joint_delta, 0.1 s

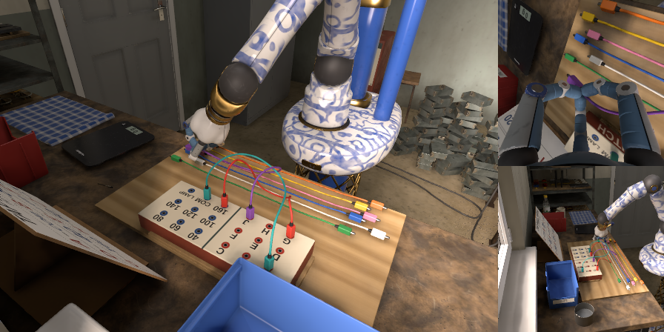R joints -18 29 -31 114 -29 44 -70, 452 -195 91, -9 -56 -82, 11 82 -57, 1, tips 0 -7 131, 9 4 132, -8 4 132. Torso joints 575. Base. Camera 968 263 521, -71 -41 -58, -52 85 3

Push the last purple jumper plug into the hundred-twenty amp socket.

R544440549445559571382499t500503498i491497494m509496494 B500500500
